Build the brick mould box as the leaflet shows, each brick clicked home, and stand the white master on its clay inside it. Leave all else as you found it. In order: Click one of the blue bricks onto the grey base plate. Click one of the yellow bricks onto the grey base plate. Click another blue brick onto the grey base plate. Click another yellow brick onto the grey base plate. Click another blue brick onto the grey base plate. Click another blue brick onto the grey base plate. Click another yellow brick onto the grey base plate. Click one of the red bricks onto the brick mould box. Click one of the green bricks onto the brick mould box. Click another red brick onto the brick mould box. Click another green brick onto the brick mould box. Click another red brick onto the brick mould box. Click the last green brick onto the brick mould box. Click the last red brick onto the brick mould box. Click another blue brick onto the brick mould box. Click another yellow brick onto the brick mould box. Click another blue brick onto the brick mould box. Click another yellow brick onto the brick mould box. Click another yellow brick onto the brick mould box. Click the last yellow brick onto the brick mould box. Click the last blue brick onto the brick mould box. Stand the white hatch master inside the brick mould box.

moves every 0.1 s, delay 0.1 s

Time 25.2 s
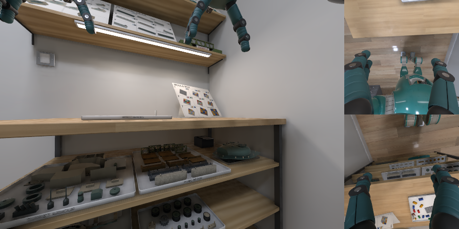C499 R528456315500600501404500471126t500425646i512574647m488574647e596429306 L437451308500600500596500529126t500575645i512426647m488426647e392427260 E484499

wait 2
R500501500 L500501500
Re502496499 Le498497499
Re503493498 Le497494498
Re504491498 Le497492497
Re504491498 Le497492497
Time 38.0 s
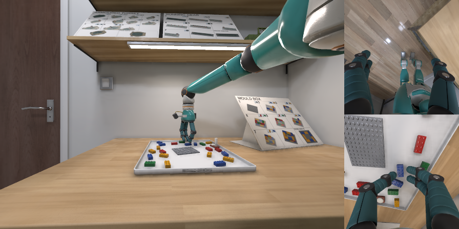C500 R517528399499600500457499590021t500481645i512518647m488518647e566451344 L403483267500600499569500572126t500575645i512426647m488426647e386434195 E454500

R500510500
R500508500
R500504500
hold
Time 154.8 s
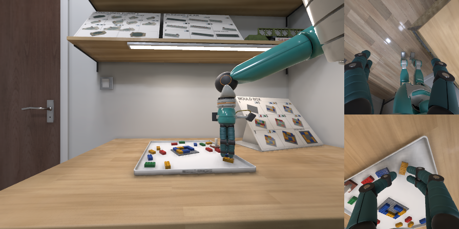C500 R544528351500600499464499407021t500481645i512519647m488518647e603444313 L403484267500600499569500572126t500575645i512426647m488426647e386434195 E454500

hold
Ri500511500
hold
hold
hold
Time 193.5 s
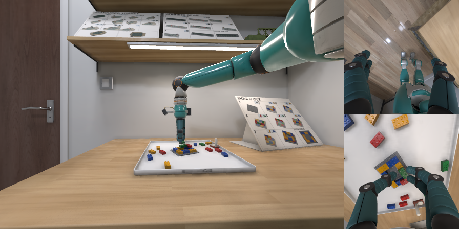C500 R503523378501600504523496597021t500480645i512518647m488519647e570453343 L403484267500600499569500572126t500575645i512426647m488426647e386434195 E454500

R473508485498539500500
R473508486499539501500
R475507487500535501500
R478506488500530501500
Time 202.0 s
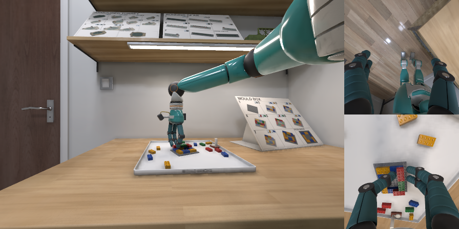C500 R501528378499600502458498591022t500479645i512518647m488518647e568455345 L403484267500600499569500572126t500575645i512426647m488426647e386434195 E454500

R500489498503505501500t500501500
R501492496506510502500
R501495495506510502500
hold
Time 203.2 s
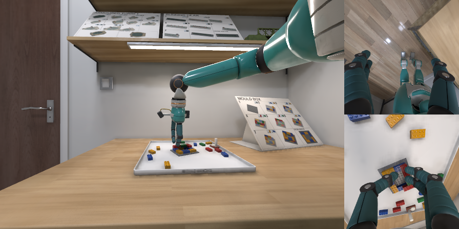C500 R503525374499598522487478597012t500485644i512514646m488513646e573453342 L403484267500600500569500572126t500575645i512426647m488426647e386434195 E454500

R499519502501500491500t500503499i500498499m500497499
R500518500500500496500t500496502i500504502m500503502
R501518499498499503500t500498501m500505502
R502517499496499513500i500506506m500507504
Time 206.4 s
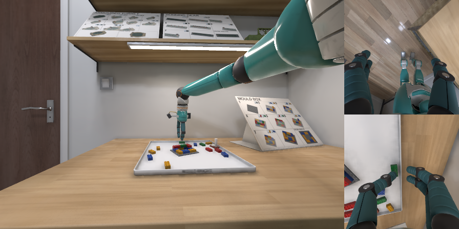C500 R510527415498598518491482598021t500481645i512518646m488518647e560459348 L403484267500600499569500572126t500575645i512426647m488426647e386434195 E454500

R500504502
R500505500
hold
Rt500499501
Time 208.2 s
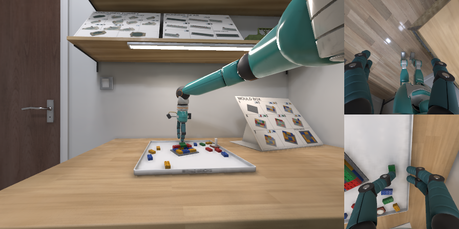C500 R510527408498599517490483598023t500478646i512518646m488518647e564457346 L403484267500600499569500572126t500575645i512426647m488426647e386434195 E454500

R500501494492500499500
R500502493491500499500
R500501494492500499500
R499501495494500499500
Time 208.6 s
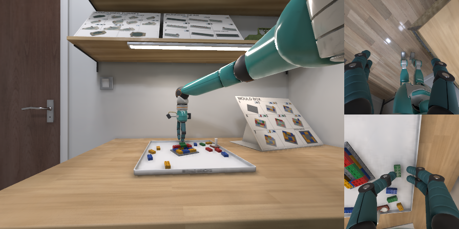C500 R510528405500600505490495599021t500480645i512518646m488518647e561458348 L403484267500600499569500572126t500575645i512426647m488426647e386434195 E454500

R500500497496500500500
hold
R500500500
hold
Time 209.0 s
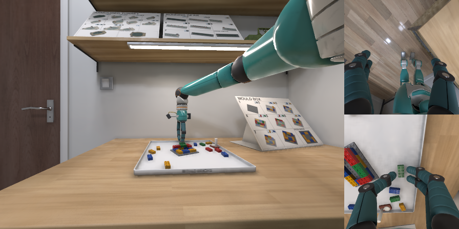C500 R510528404500600501490499600021t500480645i512518646m488518647e560458348 L403484267500600499569500572126t500575645i512426647m488426647e386434195 E454500

hold
R500504500
R500508499
R500509499
R500507500
R500506500
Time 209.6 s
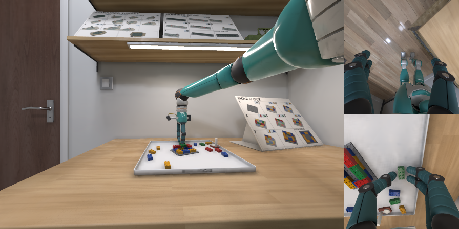C500 R510530404500600501490499600021t500480645i512518646m488518647e560460348 L403484267500600499569500572126t500575645i512426647m488426647e386434195 E454500

R500506500
hold
R500503500
hold
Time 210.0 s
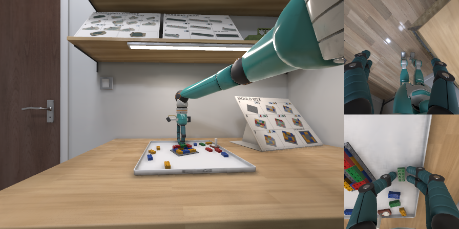C500 R510532404500600501490499600021t500480645i512518646m488518647e560460348 L403484267500600500569500572126t500575645i512426647m488426647e386434195 E454500

hold
R500502500t500504500i500496500m500495500
R500501500
Ri500496500m500495500
Rt500504500i500496500m500495500
Rt500499500i500496500m500495500
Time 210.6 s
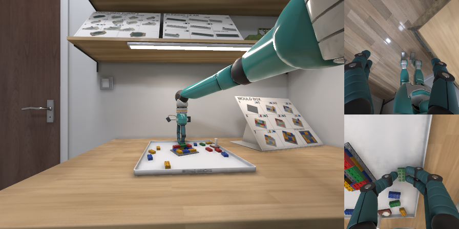C500 R510532404500600501490499600014t500483645i512515646m488514647e560460348 L403484267500600499569500572126t500575645i512426647m488426647e386434195 E454500

Rt500501500i500499500m500499500
Rt500504499i500498499m500497499
Rt500508497i500497498m500496498
hold
Ri500495499m500495498
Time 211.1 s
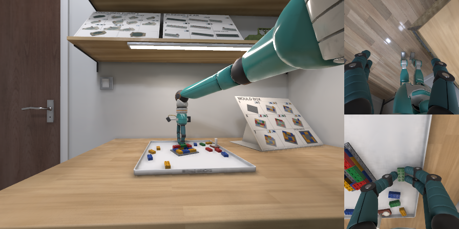C500 R510532404500600501490499600012t500484645i512514646m488513647e560460348 L403484267500600500569500572126t500575645i512426647m488426647e386434195 E454500

Rt500506498i500495499
hold
R500500500
R500498500
R500494500500499500500
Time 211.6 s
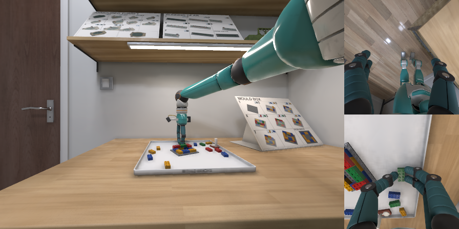C500 R510532404500600501490499600012t500484645i512514647m488513646e560460348 L403484267500600499569500572126t500575645i512426647m488426647e386434195 E454500

R500488500500498500500
R499483498500496500500
R499486493500489500500
R498491488500480500500
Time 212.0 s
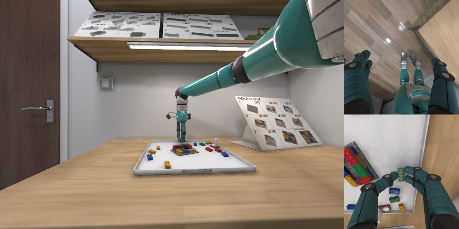C500 R510526403500600502485498599012t500484645i512514647m488513646e561458347 L403484267500600499569500572126t500575645i512426647m488426647e386434195 E454500

R497496483500471500500
R496499479500465500500e510494496
R496500477500462500500e511493495
R495499477500462500500
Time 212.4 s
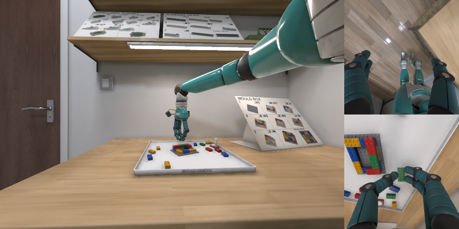C500 R508525395499600502443498582012t500484645i512514647m488513646e566455346 L403484267500600499569500572126t500575645i512426647m488426647e386434195 E454500

R496500477499461500500
R496501477499461499500
R496500477500462500500
R495500476500462500500
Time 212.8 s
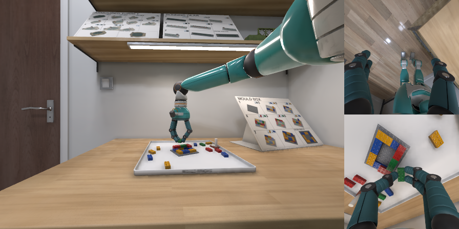C500 R506525385499600501407499536012t500484645i512514647m488513646e570455344 L403484267500600499569500572126t500575645i512426647m488426647e386434195 E454500

R495500476499461500500
R496500477499462500500
R496501480499466500500
R497501483500471500500
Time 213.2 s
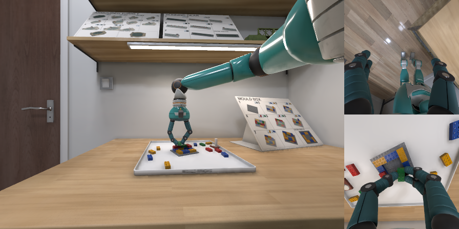C500 R504525375499600500402499480012t500484645i512514647m488513646e572454343 L403484267500600499570500572126t500575645i512426647m488426647e386434195 E454500

R498501489500481500500
R499500494499490500500
R499500498499496500500
hold
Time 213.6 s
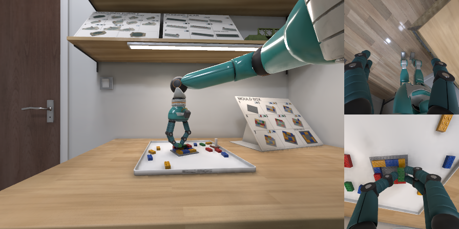C500 R503525370499600500410499456012t500484645i512514647m488513646e573454343 L403484267500600499569500572126t500575645i512426647m488426647e386434195 E454500

hold
hold
R499501500
R498501500500499500500
R499504500
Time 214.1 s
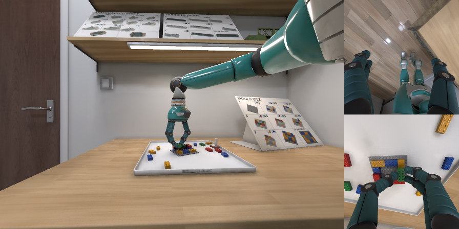C500 R503525371499600499411499455012t500484645i512514647m488513646e572455343 L403484267500600499569500572126t500575645i512426647m488426647e386434195 E454500

R500506500e498497500
R500506500
R499504500
hold
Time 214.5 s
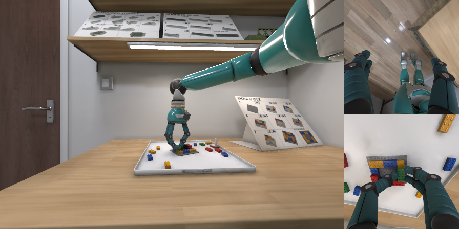C500 R503528371499600499411499455012t500484645i512514647m488513646e571454343 L403484267500600499569500572126t500575645i512426647m488426647e386434195 E454500

R500501500
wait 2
R500501501t500505499m500496499
R499501502t500504499i500496498m500497499
R499502501500499500500
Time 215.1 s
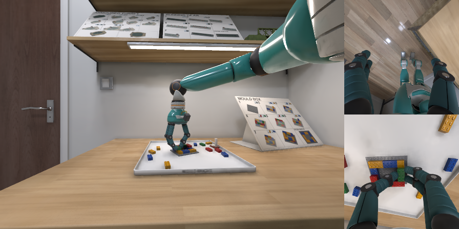C500 R503528371499600499411499455012t500484645i512513647m488513647e571454343 L403484267500600499569500572126t500575645i512426647m488426647e386434195 E454500

R500503500i500497499
R500501500t500504499
R500499500m500498499
R500499500t500503499i500497499
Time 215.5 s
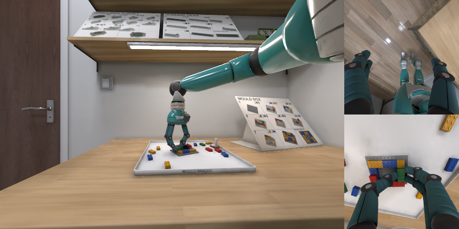C500 R503528371499600500411499454012t500484646i512514646m488513647e571454343 L403484267500600500569500572126t500575645i512426647m488426647e386434195 E454500

hold
R501501500
R501503500
R500501500
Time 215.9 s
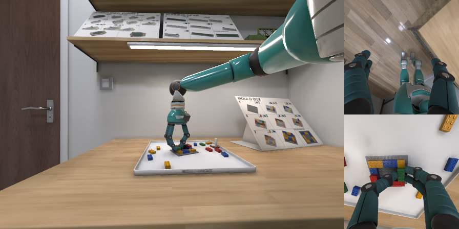C500 R503528371499600500411499454013t500484646i512514646m488513646e571454343 L403484267500600499569500572126t500575645i512426647m488426647e386434195 E454500

R500499501
R501499501
R502500501
R502500500
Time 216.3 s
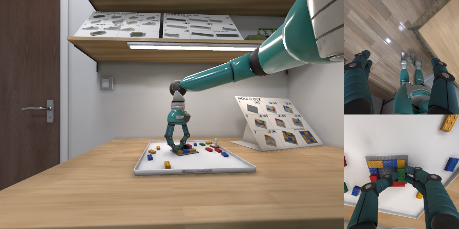C500 R503528371499600499411499454013t500484645i512514646m488513646e571454343 L403484267500600499569500572126t500575645i512426647m488426647e386434195 E454500

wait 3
Rt500502500i500499500m500499500
Rt500499500i500499500m500499500
Rt500498500i500502500m500502500
Rt500497500i500503500m500503500
Ri500503500m500503500
Ri500503500m500503500
hold
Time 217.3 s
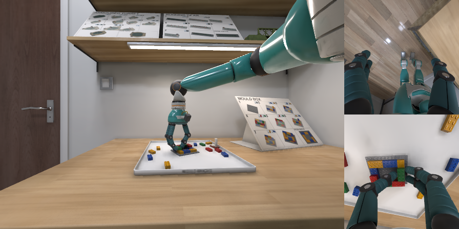C500 R503528371499600499411499454020t500481646i512517647m488517647e572454343 L403484267500600499569500572126t500575645i512426647m488426647e386434195 E454500

Rm500502500
R500497500500501500500i500501500
R501491500500502501500
R502489501499505503500
R505492502498510506500
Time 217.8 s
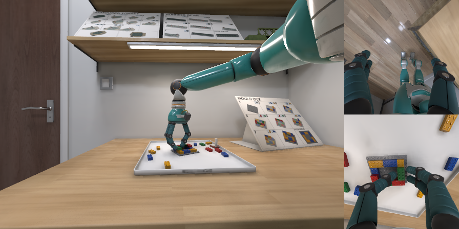C500 R504526371498600499410498456021t500481646i512518647m488518647e573453342 L403484267500600499569500572126t500575645i512426647m488426647e386434195 E454500

R504495502498510506500
R502498501
R500500500500501501500
hold
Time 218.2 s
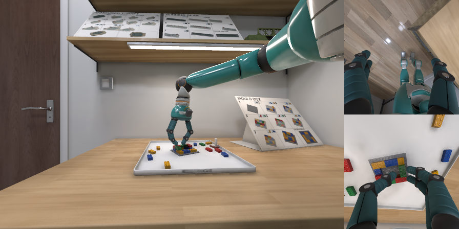C500 R505524372491600498406491466021t500480646i512518647m488518647e576453340 L403484267500600500569500572126t500575645i512426647m488426647e386434195 E454500

hold
R505501501498511506500t500503499i500499500m500498500
R509503502496520512500t500509497i500494498m500494498
R507503501499515509500t500503499i500498499m500498499
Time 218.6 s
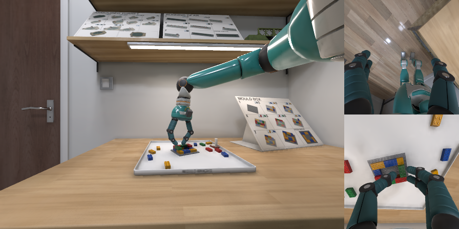C500 R506524372485599497404484477019t500482645i512518647m488518647e581452338 L403484267500600499569500572126t500575645i512426647m488426647e386434195 E454500

R502504500503505504500t500508497i500494498m500494498
R499512499507501502500t500498501i500499501m500500501
R499519499508500501500t500502500i500499500m500498500
R501517499503500500500t500506498i500496499m500495499
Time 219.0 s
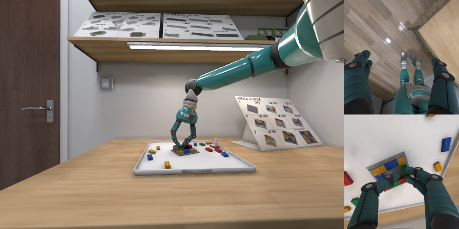C500 R506527372477597505404478484008t500487644i512512644m488512645e584451335 L403484267500600500569500572126t500575645i512426647m488426647e386434195 E454500

R502518500494500498500t500511496i500495500m500495499
R503518502485500495500t500508497i500496501m500496499
R505514502481499494500t500503499i500498502
R506499501490499496500t500489505i500507506m500507505
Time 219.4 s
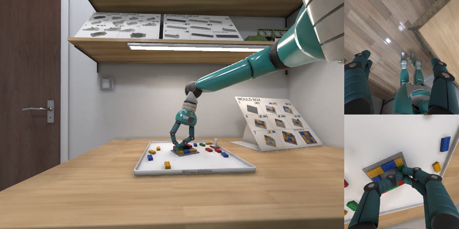C499 R505528373477597494404477486000t500495641i512509642m488509642e580453339 L403484267500600500569500572126t500575645i512426647m488426647e386434195 E454500

R506485500501500496500t500488505i500508505m500507506
R495481501508500490500t500490503i500506503m500507505
R484485502509499484500t500497501i500501500m500501501
R486494502506499488500m500499499
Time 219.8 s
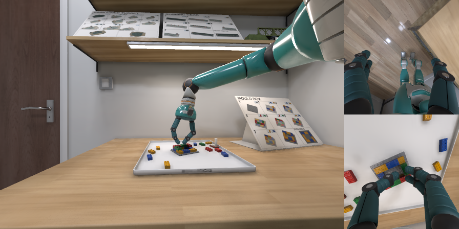C500 R505522373488599496402488486015t500484645i512516648m488516648e575453341 L403483267500600500569500572126t500575645i512426647m488426647e386434195 E454500

R495499502502500495500
R501500500
hold
hold
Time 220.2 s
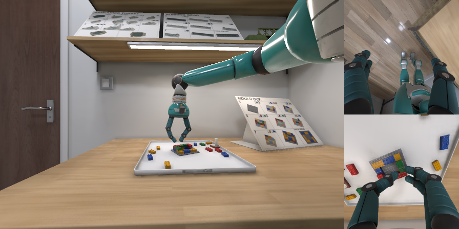C500 R503521373496600499401496485013t500485646i512515647m488515647e573453342 L403484267500600499570500572126t500575645i512426647m488426647e387434195 E454500

hold
R499500500
hold
hold
hold
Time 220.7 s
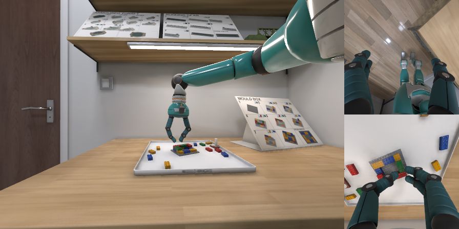C500 R503521373496600499401496485013t500485646i512515647m488515647e573453342 L403484267500600499569500572126t500575645i512426647m488426647e386434195 E454500

R503501501t500496500i500504500m500504500
R509502502500499501500
R522504503500498503500m500503500
R535505505499497504500
R547507507499495506500
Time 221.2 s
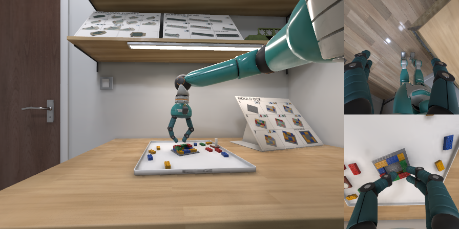C500 R509522375493600499402493483020t500481646i512518647m488518647e580452338 L403484267500600499569500572126t500575645i512426647m488426647e387434195 E454500

R553508508499494506500
R550507507499495506500
R541506506499496505500
R526504505499497503500e512500489
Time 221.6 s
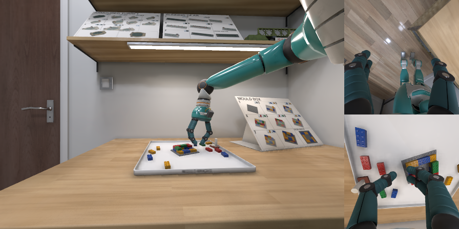C500 R531525378484599497404484476021t500481646i512519647m488518647e592448328 L403484267500600500569500572126t500575645i512426647m488426647e386434195 E454500

R513502503
R504500501
R502500500500500500500
hold
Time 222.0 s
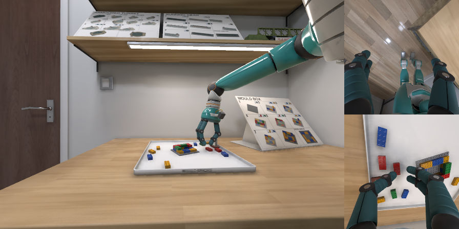C500 R536526379482598496405482474021t500481646i512519647m488518647e594448327 L403484267500600500569500572126t500575645i512426647m488426647e386434195 E454500

hold
R495501498
R491503496
R492504497
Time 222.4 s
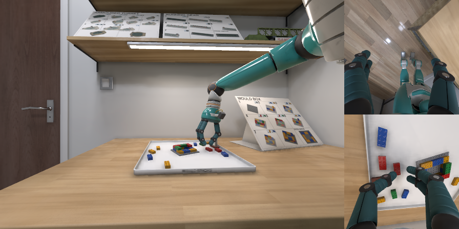C500 R535526378482598496405482474021t500481646i512519647m488518647e593448327 L403484267500600500569500572126t500575645i512426647m488426647e386434195 E454500

R495504498
R498505499
R499505500
R500503500
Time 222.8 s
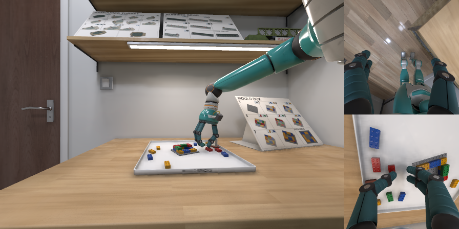C500 R533528377482598496405482474021t500481646i512519647m488518647e592448328 L403484267500600499569500572126t500575645i512426647m488426647e386434195 E454500

R500502500
Rt500499500
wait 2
R497502497
R495501495t500498501
R493501494
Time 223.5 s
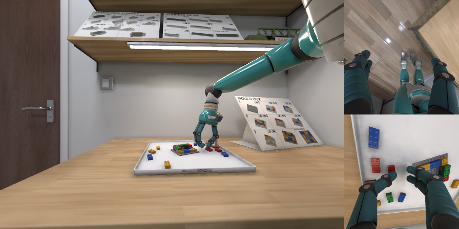C500 R532529377482598496405482474021t500481645i512519647m488518647e592448328 L403484267500600499569500572126t500575645i512426647m488426647e386434195 E454500

R493501495
R496499497
R499496499t500499500
R501496500500500499500
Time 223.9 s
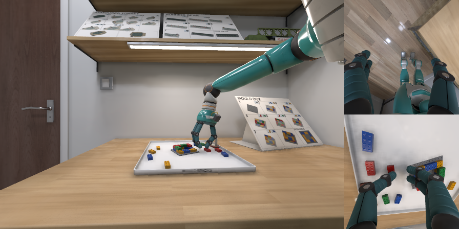C500 R530528375483598496405482474022t500480646i512519647m488518647e592448328 L403484267500600499569500572126t500575645i512426647m488426647e386434195 E454500

R502498500500500498500t500501500
R504500500501499495500
R507501501502499493500t500501500
R509501501503499492500
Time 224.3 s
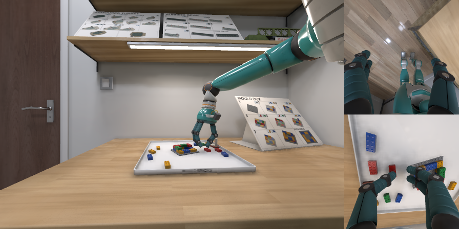C500 R532527375488599497405487473021t500480646i512519647m488518647e592448329 L403484267500600499569500572126t500575645i512426647m488426647e386434195 E454500

R509501501502499491500
R506501501502499494500
R503501501501500497500
hold
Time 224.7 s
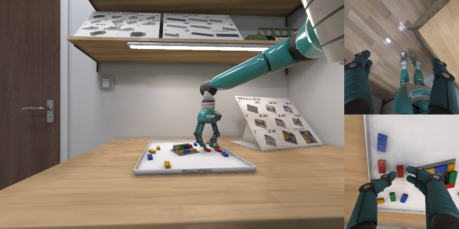C500 R535528376498600500404498472021t500480646i512519647m488518647e591448329 L403484267500600499569500572126t500575645i512426647m488426647e386434195 E454500

R500500500500500499500
hold
hold
R500504500
